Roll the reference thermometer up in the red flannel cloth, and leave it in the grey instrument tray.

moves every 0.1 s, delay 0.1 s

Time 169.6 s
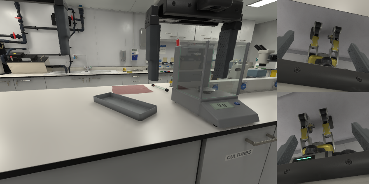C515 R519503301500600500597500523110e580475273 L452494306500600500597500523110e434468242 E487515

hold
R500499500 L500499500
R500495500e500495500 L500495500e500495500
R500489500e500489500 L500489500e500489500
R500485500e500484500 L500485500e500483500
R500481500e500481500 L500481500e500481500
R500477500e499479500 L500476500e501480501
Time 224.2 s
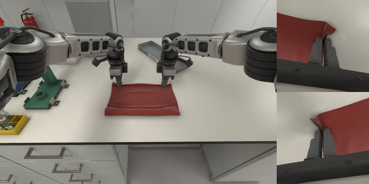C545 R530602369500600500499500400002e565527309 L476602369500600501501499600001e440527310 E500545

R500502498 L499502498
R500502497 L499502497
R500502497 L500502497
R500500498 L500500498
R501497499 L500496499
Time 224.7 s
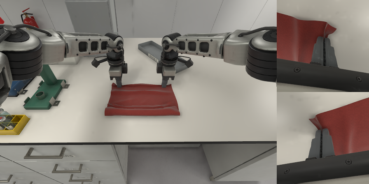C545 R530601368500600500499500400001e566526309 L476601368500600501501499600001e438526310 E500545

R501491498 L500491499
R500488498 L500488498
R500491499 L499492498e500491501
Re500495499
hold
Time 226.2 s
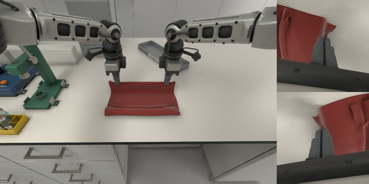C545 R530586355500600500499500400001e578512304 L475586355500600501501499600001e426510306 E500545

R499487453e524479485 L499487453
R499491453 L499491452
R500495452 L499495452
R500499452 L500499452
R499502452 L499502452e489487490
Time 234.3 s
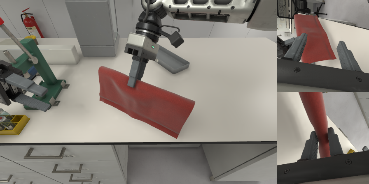C545 R495557321465580450455439435021e573511305 L443555304592535484465594507061e369526245 E500545

R495490496482521516500 L512497503497494482500
R494491496484521517500 L514497503498495482500
R494492497485521519500 L516497503499495483500
R495493497487521521500 L519496504499496484500
R495494497488522521500 L521497504499496484500
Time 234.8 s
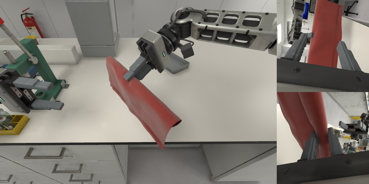C545 R491552319424544453463410476021e592525299 L451553306600502494498600501061e370527248 E500545

R495494497490522522500e530531479 L523498505499497485500
R495495497492521523500e526535477 L525498505499497487500
R496496498494521523500 L528498506500498489500
R497497499496520522500 L529498505500499491500
R498498499498517519500 L529498503500499495500
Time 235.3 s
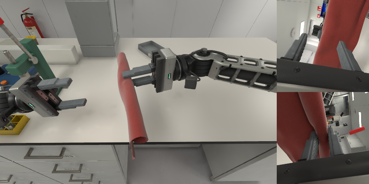C545 R489549317401501485499400500021e605546287 L465552309597477498523597500061e373530261 E500545

R498498499499513515500 L528497501e507500518
R499499499499507508500 L530496499500500500500e509498520
R499500500500502503500 L532496499
L532496500
L529497500
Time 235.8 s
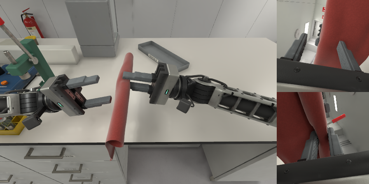C545 R488549317402482502518402500021e605557281 L482550309597474498526597500061e378531272 E500545

L523498499
L516499499500500500478
L509499500
L504500500500500500462
L502500500
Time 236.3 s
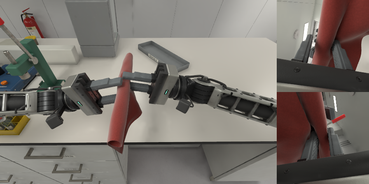C545 R488549317402483501517402500021e605557281 L491549309597474498526597500025e382533277 E500545

L502499500500500500490
L503499500
hold
hold
hold
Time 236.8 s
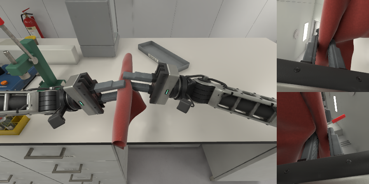C545 R488549317402483501517402500021e605556281 L492549309597474499526597500021e382533277 E500545

hold
hold
hold
hold
hold
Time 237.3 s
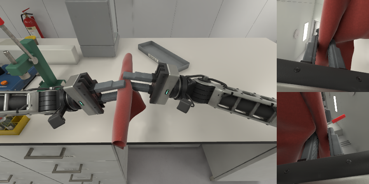C545 R488549317402483501517402500021e605557281 L492549309597474499526597500021e382533277 E500545

R500500499499500500534
R504501499
R516502498
R531505497 L500499500500500501500
R544506493 L497500503500500510500
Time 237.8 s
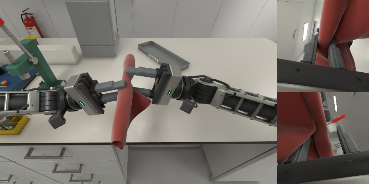C545 R493550317401483501517401500055e610555276 L492549309597474498526597500021e382533277 E500545

R552506489501500500503 L492501505501501520500
R554504485 L488502507501500529500
R553503483 L485502510500499534500e495458485
R551502482 L484502512499497536500e499458487
R548501482500500500503 L483502513499494537500e507451491
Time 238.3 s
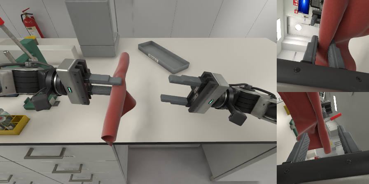C545 R522552310401483502517401500058e624544255 L486550313598521499479598500021e379513271 E500545

R545501482 L483502512498491538500e517443495
R541501482 L483503512496488539500e527439497
R535501484 L483503512494483539500e536439500
R528501487 L483502511492478538500e544444503
R518500492 L484501510489473535500e548455508
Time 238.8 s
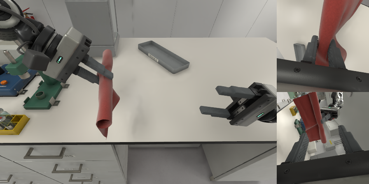C545 R544553300401484502516401500061e629531240 L477551319558580513422560481021e394482269 E500545

R508500497 L487501508486469531500e547470515
L490501506484466526500e541487524
L493501504483463522500e532503531
L496501502482461517500e528509531
L499501500480460513500e525513529
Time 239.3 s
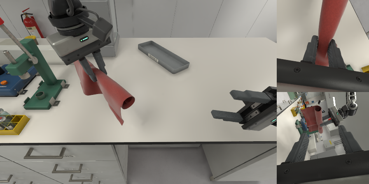C545 R547553299401483502517401500061e629529239 L471551323504600504436505424021e414476282 E500545

L501500498479460510500e520516526
L503500498479460507500e513519523
L505500498479460503500
L506500497478460499500
L508499496478460496500
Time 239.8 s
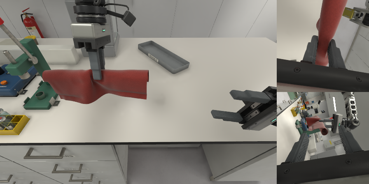C545 R547553299401483502517401500061e629529239 L473551322503593464506464407021e421485293 E500545

L510499496478460493500
L512499496479461489500
L514499497480462485500
L515499496481464482500
L516498496483465479500
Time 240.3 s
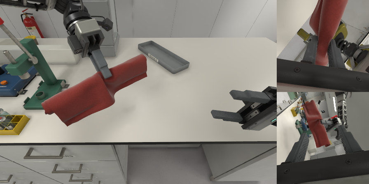C545 R547553299401483502517401500061e629529239 L479551320554568450549426453021e406495291 E500545

L517498496486465476500
L517497496489467473500
L517497496493470472500
L517497496496473473500
L514498497498478477500
